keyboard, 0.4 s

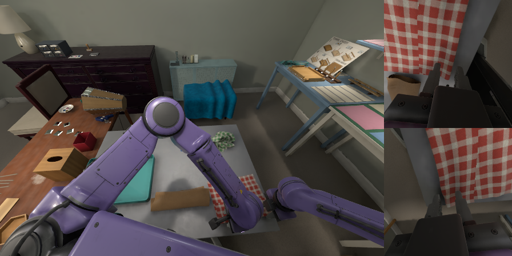R 317 629 96, 1 100 -6, -12 6 99, 30. L 150 629 70, -1 100 0, 15 0 -99, 31. Base. Camera 670, 0 75 66, 100 0 0

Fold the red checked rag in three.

R> d1 f1 s1 L> s1
